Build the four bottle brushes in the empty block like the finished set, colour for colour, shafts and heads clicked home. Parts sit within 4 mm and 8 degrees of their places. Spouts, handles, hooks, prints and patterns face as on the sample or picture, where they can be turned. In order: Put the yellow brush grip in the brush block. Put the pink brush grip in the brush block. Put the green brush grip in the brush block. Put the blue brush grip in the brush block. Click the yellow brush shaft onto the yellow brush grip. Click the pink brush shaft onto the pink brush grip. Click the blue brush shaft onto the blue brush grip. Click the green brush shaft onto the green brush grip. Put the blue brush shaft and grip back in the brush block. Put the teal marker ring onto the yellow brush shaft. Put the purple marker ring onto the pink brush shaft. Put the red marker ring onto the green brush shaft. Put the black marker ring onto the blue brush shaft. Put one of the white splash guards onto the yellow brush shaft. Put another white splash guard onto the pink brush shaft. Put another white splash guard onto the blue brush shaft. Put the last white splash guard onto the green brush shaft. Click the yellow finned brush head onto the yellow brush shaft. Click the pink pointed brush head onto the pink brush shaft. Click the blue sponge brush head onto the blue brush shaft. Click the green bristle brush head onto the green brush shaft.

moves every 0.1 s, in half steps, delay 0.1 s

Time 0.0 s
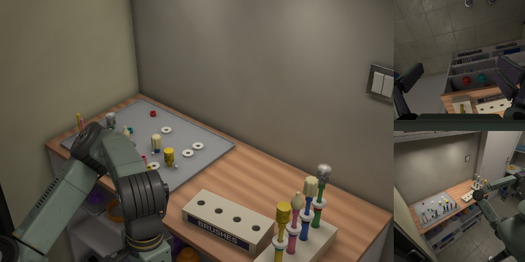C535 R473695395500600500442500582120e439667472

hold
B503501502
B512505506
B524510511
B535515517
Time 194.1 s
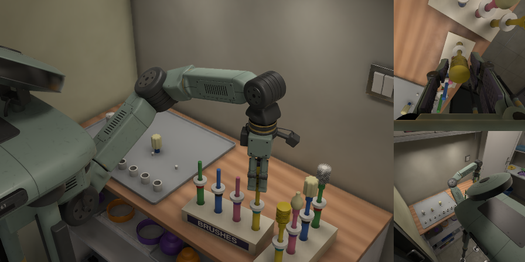C535 R532697480500600500476500403043e468667536

hold
R500498500
R500488500
R500472500
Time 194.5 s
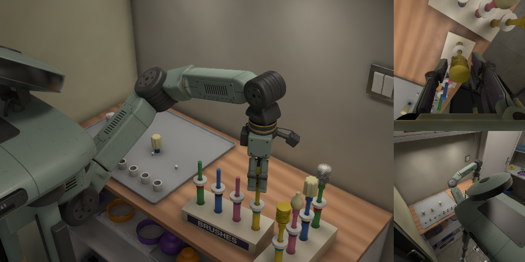C535 R532697480500600500476500403044e468667536

R498452502
R495438505
R484444517
R471462533
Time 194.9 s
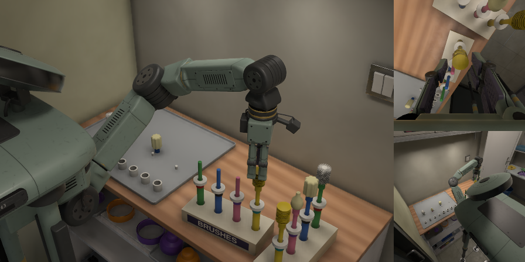C535 R531686481500600500476500403044e467663533

R453484558
R440504573
R434520582
R433530586e430536571
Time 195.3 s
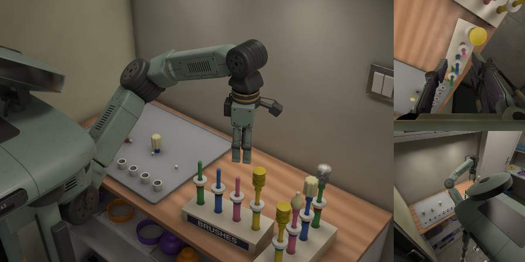C535 R521684493501600500476500403044e458662541

R435532585
R435534587
R435534585
R437534585e406520538
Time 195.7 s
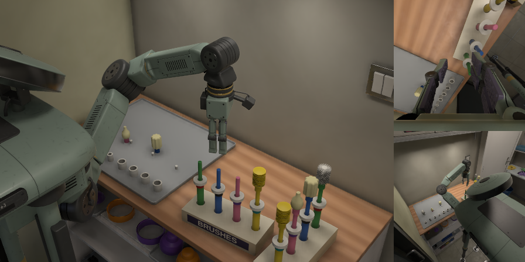C535 R507691511501600500476500403044e443670555

R437534585e398514530
R437534585e394506519
R437534587e401516516
R437534587e400514508
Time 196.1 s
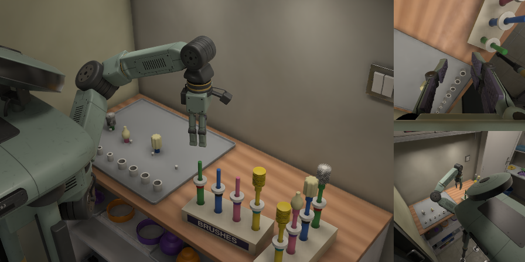C535 R495698529501600500476500403044e422674562

R435534585e403516502
R434534582e402506492
R431534584e404510488
R431534584e415518488
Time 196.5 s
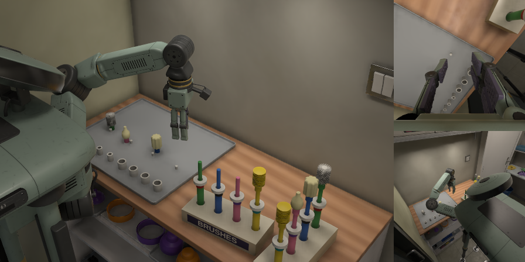C535 R481705547500600500476500403044e401677563

R430534581e417508479
R430534579e423510478
R427532577e424506472
R427532575e432508472
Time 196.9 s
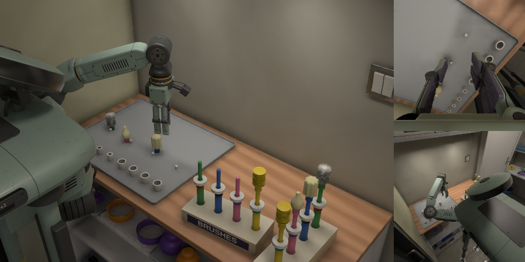C535 R465713566501600500476500403044e380681559

R423534574e436516472
R420534571e439512469
R419534567e444502466
R417532564e447508469
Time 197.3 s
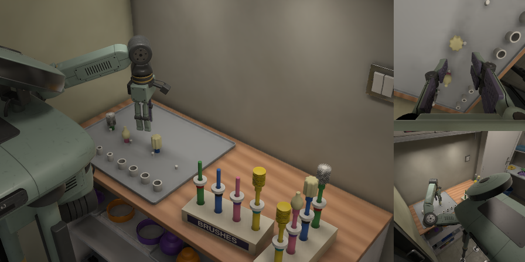C535 R451719579500600500476500403044e370683554

R423530555
R431526545
R450518533
R467512522
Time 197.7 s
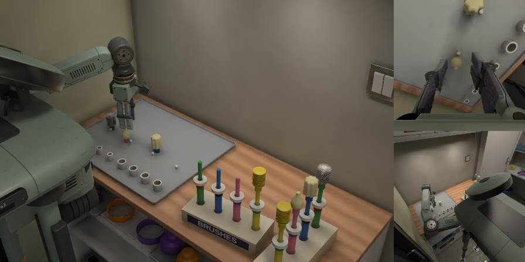C535 R436725590501600500476500403044e360686549

R483506511
R495502503
hold
hold
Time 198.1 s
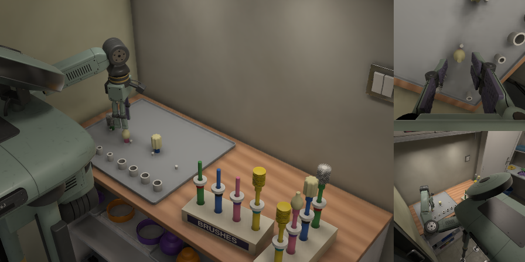C535 R433726592500600500476500403044e357688548

R500514500e499488494
R500530500e496482489
R498548500e493498492
R498558500
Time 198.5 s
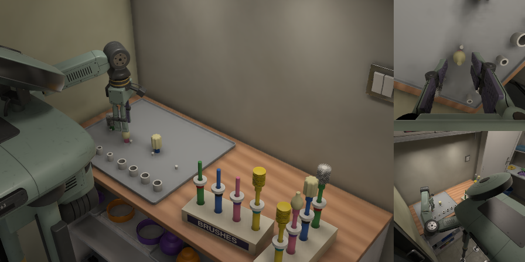C535 R433730592500600500476500403044e357686547

R500556502
R500538500
R500520500
hold
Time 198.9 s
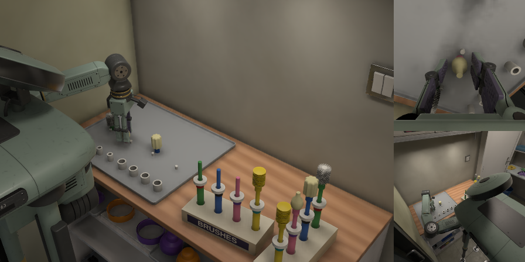C535 R433740592500600500476500403044e355690547

hold
R500500500
R500500500500500500460
R500500500500500500460
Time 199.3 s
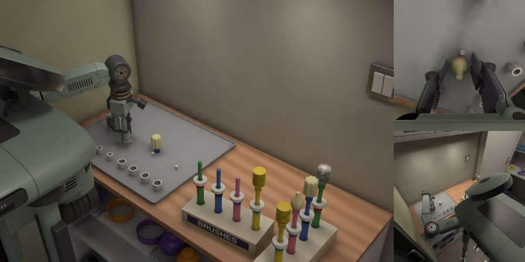C535 R433741592500600500476500403044e355690547

R500500500500500500460
R500500500500500500463
hold
hold
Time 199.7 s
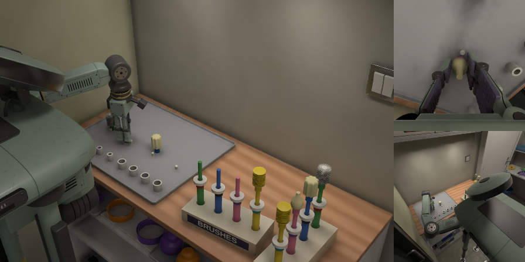C535 R433741592500600500476500403027e355690547

hold
hold
R500498500
R500486500
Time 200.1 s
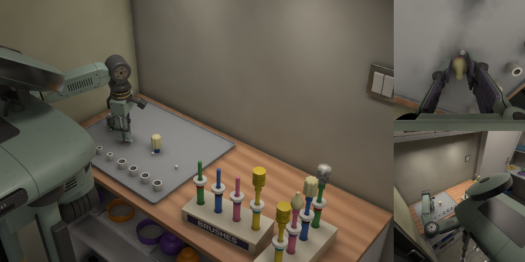C535 R433741592500600500476500403026e355690547

R500468498
R506444493
R513426486
R528414471
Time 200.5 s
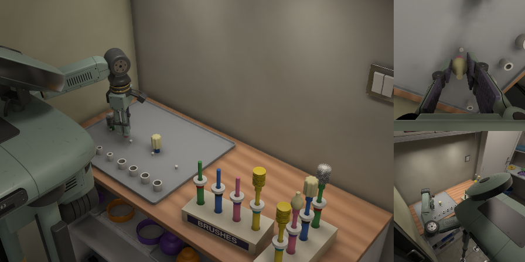C535 R433732591500600500476500403026e356688546

R542414454
R555424440
R565438434e538464512
R572452429e546484526
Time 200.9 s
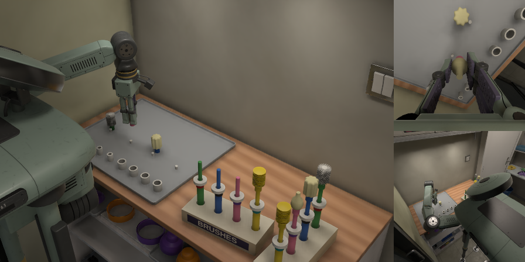C535 R443715581500600501476501403026e361678546

R577462426e550484527
R579470425
R581474423
R581478423e566478524
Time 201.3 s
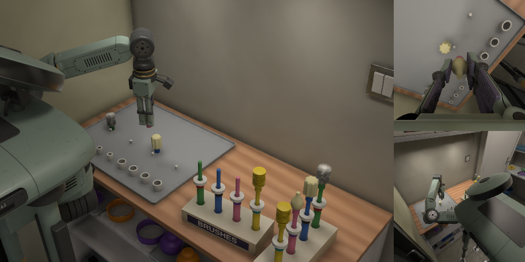C535 R458708565500600501476500403026e371672550

R583478423e575490530
R581480425e581486525
R581478423e588492527
R579478423e591492523
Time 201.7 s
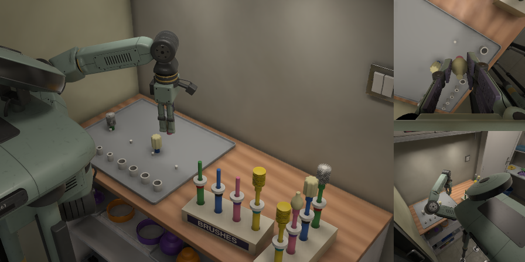C535 R475703549500600500476500403026e387668555

R582478421e604498522
R578478422e602492511
R576478418e607500508
R573480415e601490495
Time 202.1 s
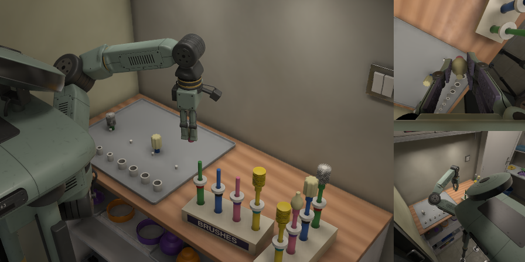C535 R491698532500600500476500403026e408666558

R573480413e605492487
R569478412e604492481
R566478410e607500477
R560480406e603498468
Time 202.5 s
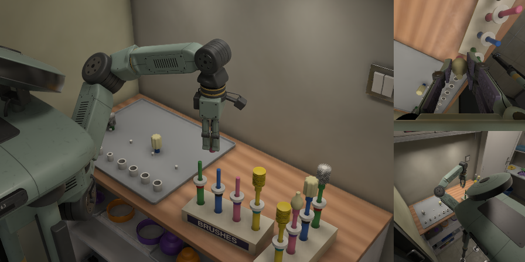C535 R506694514500600500476500403026e430665556

R555484405e591488458
R549486410e579488455
R539490420e577504463
R526500444e556512477
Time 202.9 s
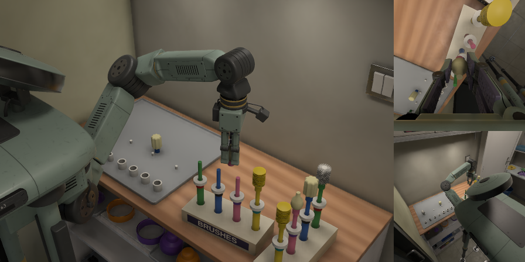C535 R517690495500600500476500403026e449663547

R516506464
R505506485
hold
hold
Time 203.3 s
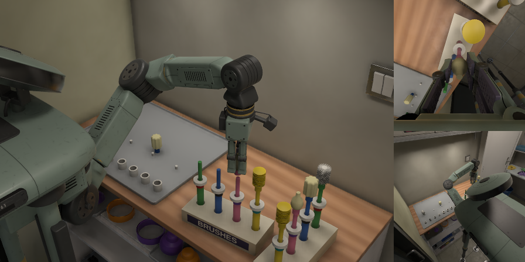C535 R519691488500600500476500403026e457664543

hold
R500508500
R500514500
R502520502
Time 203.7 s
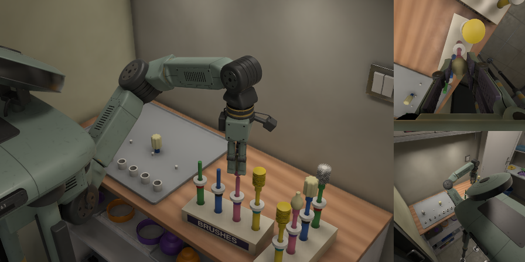C535 R519692488500600500476500403026e457664544

R502520500
R500522500
R498524500
R500528502
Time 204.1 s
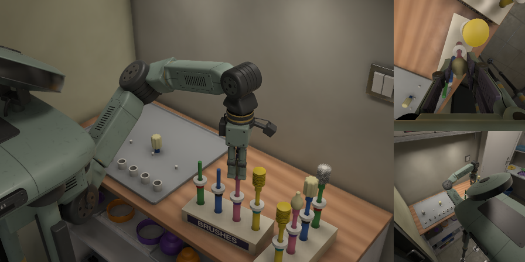C535 R519696488501600500476500403026e457666545

R502534502
R502536502
R502540502
R504534503
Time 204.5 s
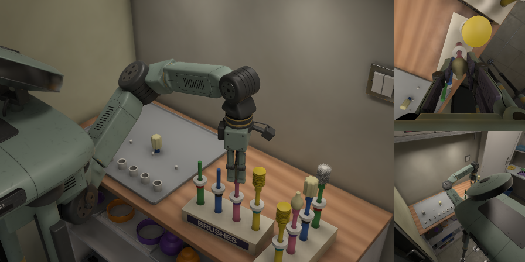C535 R519698488501600500476500403026e457667546

R502532502
R504520503
R503506505
R501496504
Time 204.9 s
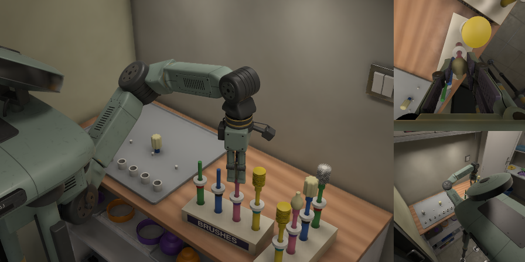C535 R519698488501600500476500403026e457667546

R500488502
hold
hold
R500498500
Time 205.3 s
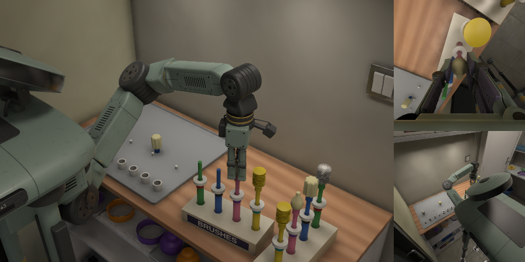C535 R520696488500600500476500403026e457666545

hold
hold
R500508500
R500514500
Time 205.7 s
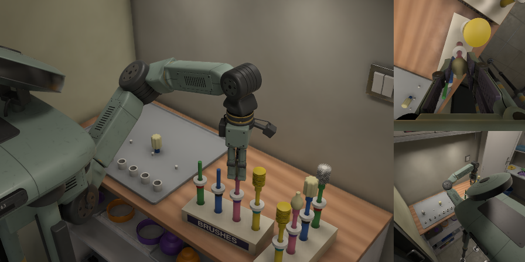C535 R520696488500600500476500403026e457666545

R500512500
hold
hold
hold
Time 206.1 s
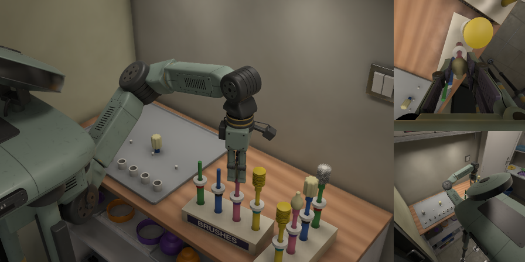C535 R520698488500600500476500403026e457667546

R500502500500500502521
hold
hold
hold
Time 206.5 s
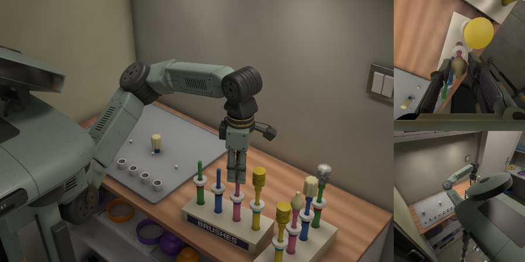C535 R520698488500600500476500403035e457667545

hold
hold
R500498500
R498488500
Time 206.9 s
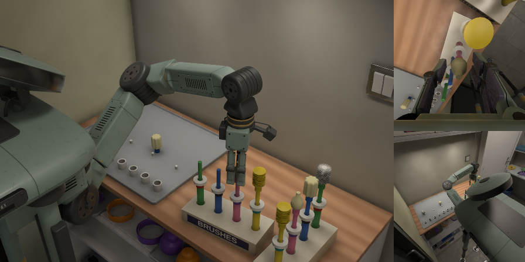C535 R520698488500600500476500403048e457667545

R492476500
R471470504
R445474509
R419486514500498500500
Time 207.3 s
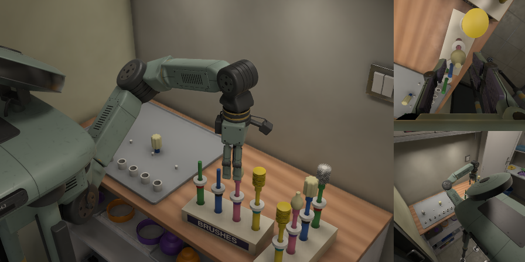C535 R514693489500600500476500403048e453665547

R402498518500496500500
R393510525500496500500
R391518530500496502500e419528546
R396522538500494502500e417536544
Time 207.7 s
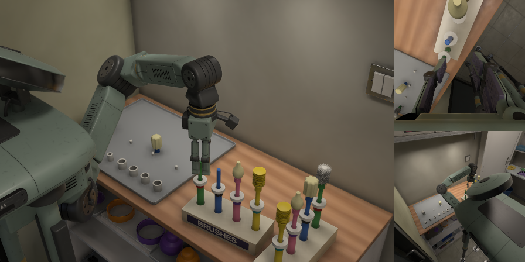C535 R495694493501600500478500402048e440666553

R403524543500494502500e414540541
R405526552500494502500e403542535
R410526561500494502500e383534523
R418528571500494502500e363526508
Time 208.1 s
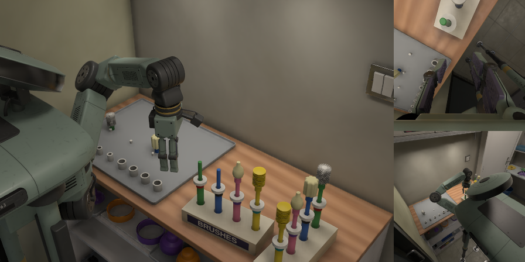C535 R476699503501600500482500402048e422674562

R422528580500494502500e347514489
R433526586500492502500e348508472
R446526593502492502500e362498457
R459526600502494502500e389500456
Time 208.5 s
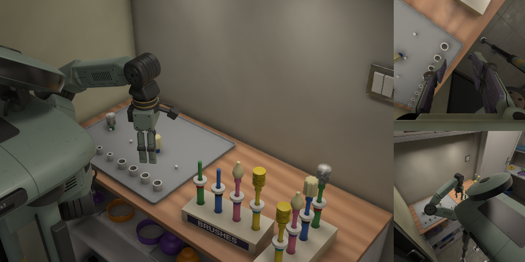C535 R461704520501600499488500401048e391678562

R471526602502494502500e416502462
R480526606500494500500e444510474
R490526606502494500500e460500477
R499528610502494500500e478500487
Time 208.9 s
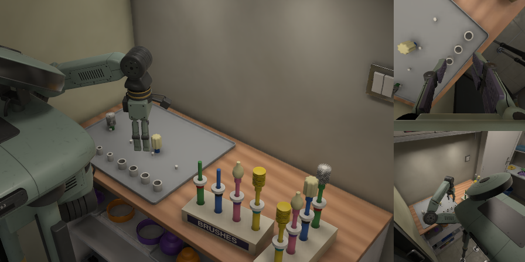C535 R455710541500600499492499400048e372680554

R506530609
R512534609502496500500
R519538604502496500500
R522540592e516498510
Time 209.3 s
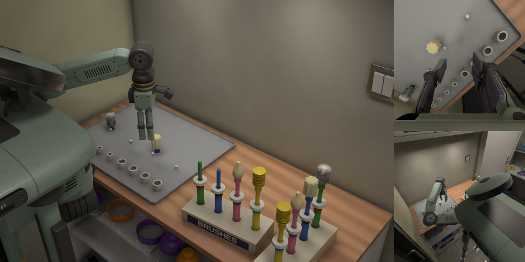C535 R456716564500600499495499400048e371682555

R519542574502498498500e516488503
R514538550
R509532524
R507518508
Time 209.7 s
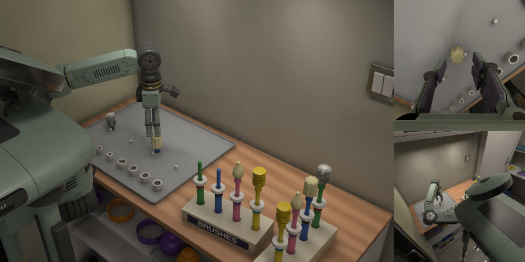C535 R460724577500600499497499400048e374683556

hold
R502500500
hold
hold
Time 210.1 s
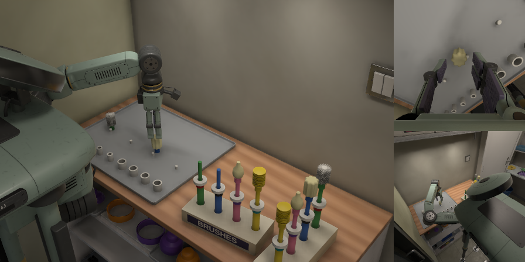C535 R460726577500600500496500400048e374684557

hold
R500514500
R498528500
R498546500
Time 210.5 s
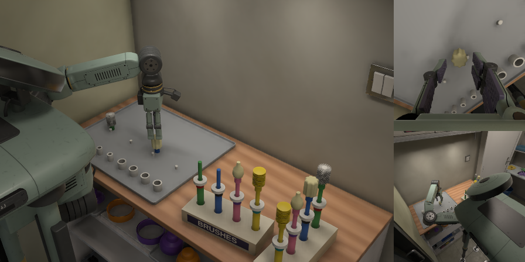C535 R460728578500600500496500400048e374684557

R500556502
R500552502
R500540500
R500520500
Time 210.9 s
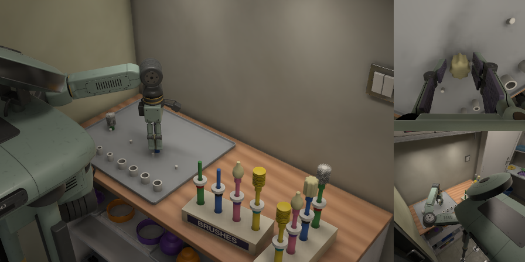C535 R460738578500600500496500400048e373689558

R500506500
hold
hold
R500500500500500500460
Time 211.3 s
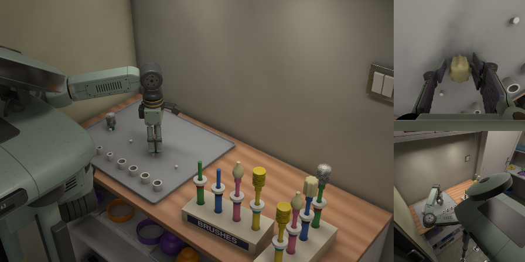C535 R460740578500600500496500400048e372690558

R500500500500500500460
R500500500500500500460
R500500500500500500460
R500500500500500500464
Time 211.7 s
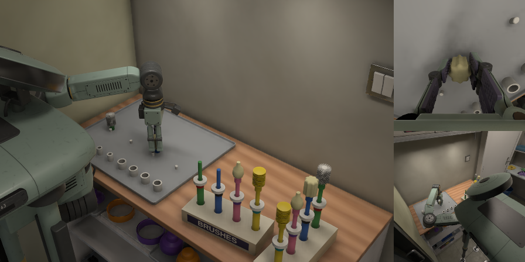C535 R460740578500600500496500400032e372690558

hold
hold
hold
R500492500
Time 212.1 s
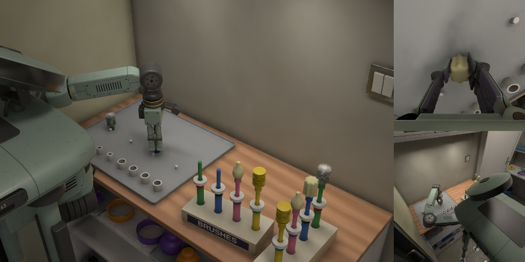C535 R460740578500600500496500400030e372690558

R500480500
R503458495
R507438487
R516422475500502500500
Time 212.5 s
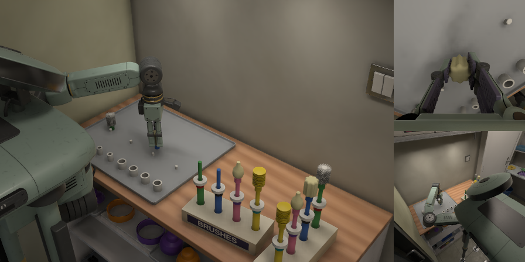C535 R460734577500600500496500400030e373688558

R529418459500506500500
R542420443500510502500
R551430433500512502500
R558440428500514500500
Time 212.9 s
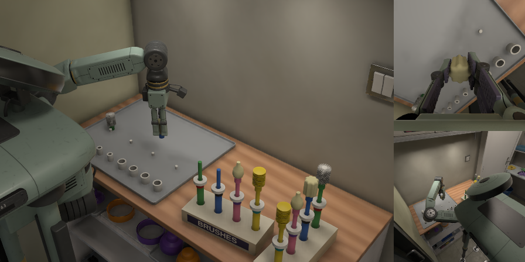C535 R467717568500600500492500400030e378679557

R561450425500518500500
R568456420498520500500
R567464422498522500500
R570466421498524500500
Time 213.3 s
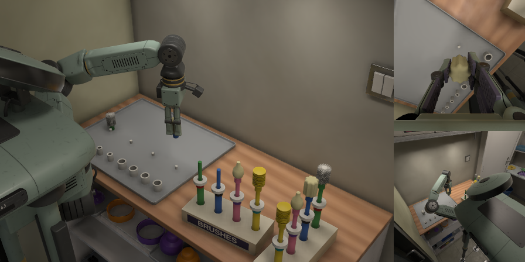C535 R479707551500600500479500402030e391671558

R566468420500524500500e587496514
R564468417500524498500e591500513
R563468415500524498500
R559468412498524500500
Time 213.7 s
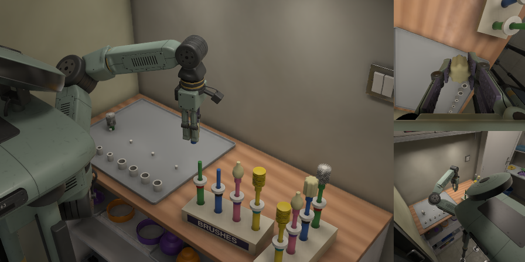C535 R493700534500600500462500408030e409668559

R554470409498522500500e594496491
R548470406498522500500e595500487
R541472402500520500500e583486474
R533472403500516500500e576482471
